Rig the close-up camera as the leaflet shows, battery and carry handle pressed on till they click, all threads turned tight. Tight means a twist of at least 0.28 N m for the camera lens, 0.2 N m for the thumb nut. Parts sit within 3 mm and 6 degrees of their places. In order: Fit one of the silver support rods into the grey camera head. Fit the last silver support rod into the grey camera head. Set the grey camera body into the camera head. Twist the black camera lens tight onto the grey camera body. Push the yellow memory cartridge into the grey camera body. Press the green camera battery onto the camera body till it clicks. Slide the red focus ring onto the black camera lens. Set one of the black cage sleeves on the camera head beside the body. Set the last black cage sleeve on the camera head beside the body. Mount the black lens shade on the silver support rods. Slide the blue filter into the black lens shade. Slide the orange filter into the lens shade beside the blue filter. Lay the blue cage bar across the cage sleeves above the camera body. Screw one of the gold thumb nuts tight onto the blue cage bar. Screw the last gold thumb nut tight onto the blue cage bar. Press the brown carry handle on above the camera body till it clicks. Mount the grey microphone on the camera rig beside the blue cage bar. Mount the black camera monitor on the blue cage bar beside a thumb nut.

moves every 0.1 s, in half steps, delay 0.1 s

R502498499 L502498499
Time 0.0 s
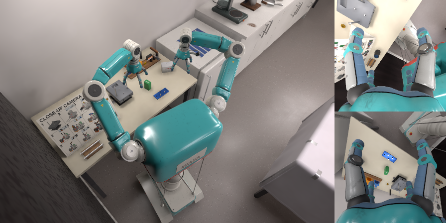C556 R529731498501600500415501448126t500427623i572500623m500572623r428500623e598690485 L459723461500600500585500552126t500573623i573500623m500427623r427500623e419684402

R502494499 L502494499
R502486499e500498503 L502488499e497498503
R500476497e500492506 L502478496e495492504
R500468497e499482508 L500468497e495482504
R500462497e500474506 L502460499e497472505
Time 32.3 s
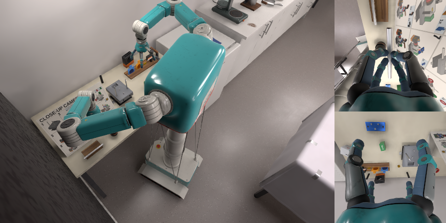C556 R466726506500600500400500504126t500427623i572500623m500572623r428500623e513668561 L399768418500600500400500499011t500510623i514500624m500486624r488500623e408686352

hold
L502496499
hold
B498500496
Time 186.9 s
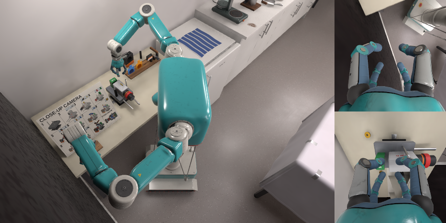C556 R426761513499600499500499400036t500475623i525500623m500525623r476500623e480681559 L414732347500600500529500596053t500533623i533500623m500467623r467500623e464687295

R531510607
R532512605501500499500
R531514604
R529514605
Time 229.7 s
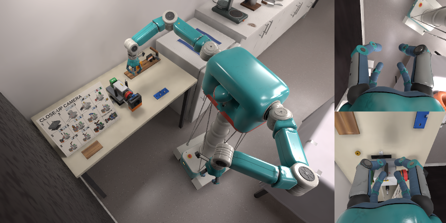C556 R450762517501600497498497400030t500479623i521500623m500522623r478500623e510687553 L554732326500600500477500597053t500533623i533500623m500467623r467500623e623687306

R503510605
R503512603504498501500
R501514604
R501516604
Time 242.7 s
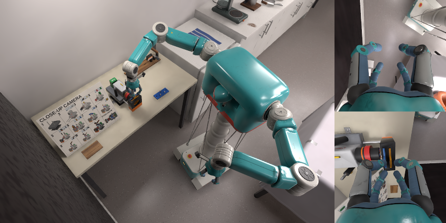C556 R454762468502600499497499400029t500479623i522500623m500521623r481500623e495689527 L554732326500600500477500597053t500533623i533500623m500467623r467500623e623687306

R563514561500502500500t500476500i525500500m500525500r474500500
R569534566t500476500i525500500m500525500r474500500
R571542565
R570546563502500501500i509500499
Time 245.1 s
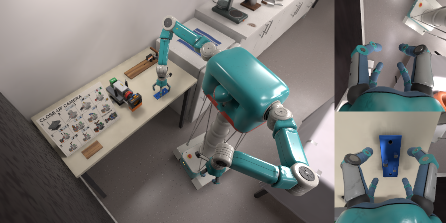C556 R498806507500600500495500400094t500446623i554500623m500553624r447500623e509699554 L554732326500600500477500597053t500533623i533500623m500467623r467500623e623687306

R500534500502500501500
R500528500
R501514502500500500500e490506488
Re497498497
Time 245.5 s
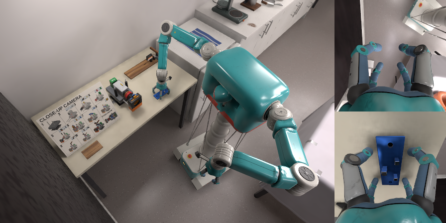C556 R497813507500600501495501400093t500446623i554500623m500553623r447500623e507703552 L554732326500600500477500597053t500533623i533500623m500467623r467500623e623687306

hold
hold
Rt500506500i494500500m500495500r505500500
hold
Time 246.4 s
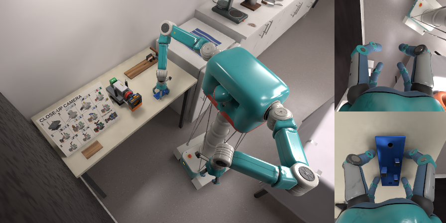C556 R497813507500600500495500400081t500453623i544500623m500547623r455500623e507703552 L554732326500600500477500597053t500533623i533500623m500467623r467500623e623687306

Rt500503499i495500500m500495500r505500500
Rt500505500i495500500m500495500r505500500
Rt500505500i495500500m500495500r505500500
Rt500505500i500500501m500495500r505500500
Rt500505500m500495500r500500501
Rt500499500m500499500
Rt500513498i480500496m500481497r519500496
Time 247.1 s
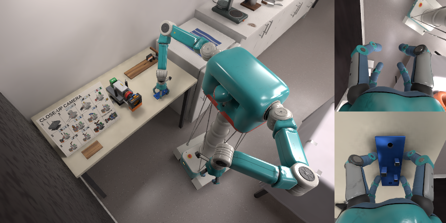C556 R497813507500600501495501400070t500458623i542500623m500542623r458500623e507703552 L554732326500600500477500597053t500533623i533500623m500467623r467500623e623687306

Rt500531489i457500481m500457482r543500481
Rt500544477i444500460m500445462r556500460
Rt500543475i445500458m500445459r555500458
Ri445500459m500446460r554500459
Ri445500460r554500460
Rt500541477
hold
R500490500
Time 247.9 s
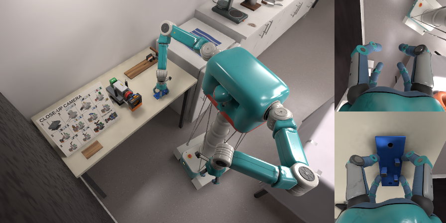C556 R497813507500600501495501400063t500462622i538500622m500538622r462500622e507703551 L554732326500600500477500597053t500533623i533500623m500467623r467500623e623687306

R500464500
R496434499
R489406497
R477394494500498500500
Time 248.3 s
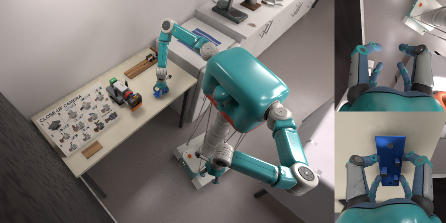C556 R497806507500600501495501400063t500462622i538500622m500538622r462500622e509699554 L553732326500600500477500597053t500533623i533500623m500467623r467500623e623687306

R462394492
R449400490500498500500
R435408485500498500500
R425418484500498500500
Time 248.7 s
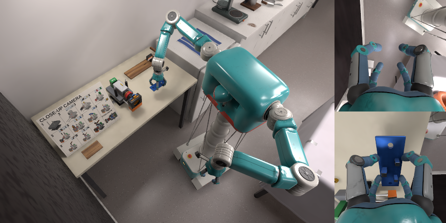C556 R489785505500600501496501400062t500463622i539500622m500538622r462500622e515689558 L554732326500600500477500597053t500533623i533500623m500467623r467500623e623687306

R416430483500498500500
R409440480500498500500e470492467
R403448480500496500500e460494455
R398452479
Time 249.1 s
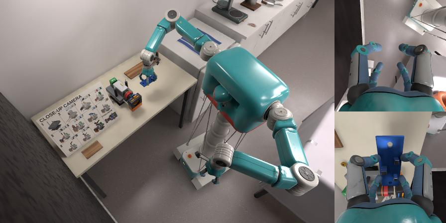C556 R469768501500600501498501400061t500464622i537500622m500538622r462500622e509686551 L554732326500600500477500597053t500533623i533500623m500467623r467500623e623687306

R398460479
R398464479500498500500
R396466480
R396474480499498502500
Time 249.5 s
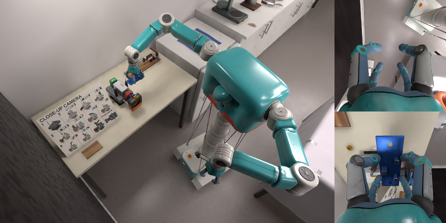C556 R449762497501600501499501400061t500464622i537500622m500538622r462500622e502688542 L554732326500600500477500597053t500533623i533500623m500467623r467500623e623687306

R403490480
R417508486
R448526494
R479532500
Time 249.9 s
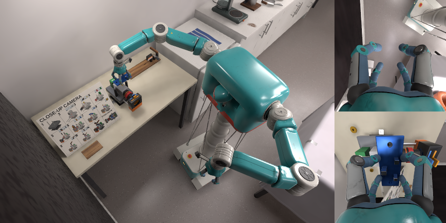C556 R429760493501600501501501400061t500464622i537500622m500538622r462500622e493694524 L554732326500600500477500597053t500533623i533500623m500467623r467500623e623687306

R496518501
R501502502
hold
hold
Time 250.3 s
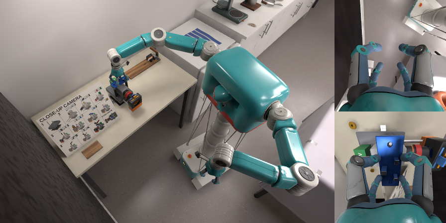C556 R426765492500600501500501400061t500464622i537500622m500538622r462500622e491698520 L554732326500600500477500597053t500533623i533500623m500467623r467500623e623687306

R501498502504500499500
R502500499506500498500
R501502498505500496500
R502504499505500496500e497502482
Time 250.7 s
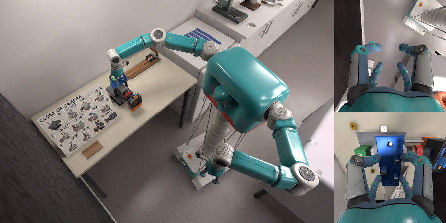C556 R426765492501600503500503400061t500464622i537500622m500538622r462500622e491698519 L554732326500600500477500597053t500533623i533500623m500467623r467500623e623687306

R502510501e499500488
R502510501
hold
R502500501
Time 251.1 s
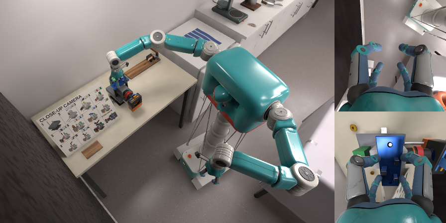C556 R426767492503600505500505400061t500464622i537500622m500538622r462500622e490699516 L553732326500600500477500597053t500533623i533500623m500467623r467500623e623687306

hold
hold
R501508502
R501520502500502500500
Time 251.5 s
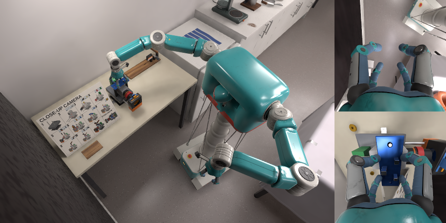C556 R426768492503600505500505400061t500464622i537500622m500538622r462500622e490699516 L554732326500600500477500597053t500533623i533500623m500467623r467500623e623687306

R502520501
R502518501
hold
R502518501
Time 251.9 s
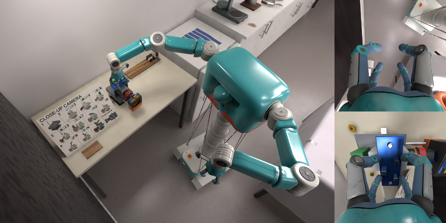C556 R426770492503600506500506400061t500464621i537500622m500538622r462500622e490701515 L554732326500600500477500597053t500533623i533500623m500467623r467500623e623687306

hold
R502518501499500502500
hold
hold
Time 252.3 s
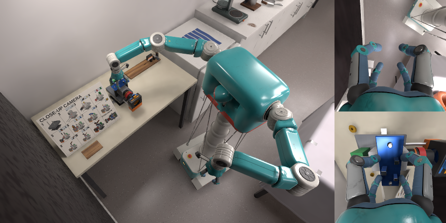C556 R426770492503600507500507400061t500464621i537500622m500538622r462500622e490701514 L554732326500600500477500597053t500533623i533500623m500467623r467500623e623687306

R502512501
R502506501
R502500501
R502496501
R502494501
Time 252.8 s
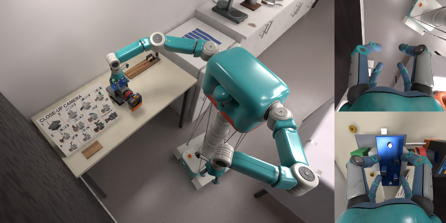C556 R426770492503600507500507400061t500464621i537500622m500538622r462500622e490701515 L554732326500600500477500597053t500533623i533500623m500467623r467500623e623687306

hold
hold
R502498501
R502500501
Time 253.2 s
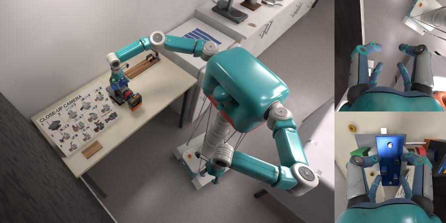C556 R426770492502600506500506400061t500464621i537500622m500538622r462500622e490700516 L554732326500600500477500597053t500533623i533500623m500467623r467500623e623687306

R502502501
R502502501
hold
R501498502
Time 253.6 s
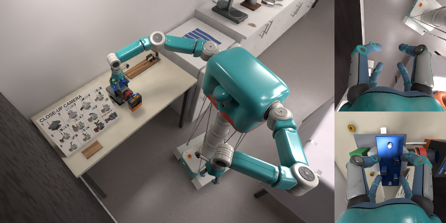C556 R426771492502600506500506400061t500464621i537500622m500538622r462500622e490701516 L553732326500600500477500597053t500533623i533500623m500467623r467500623e623687306

hold
hold
R502502499
R502508499
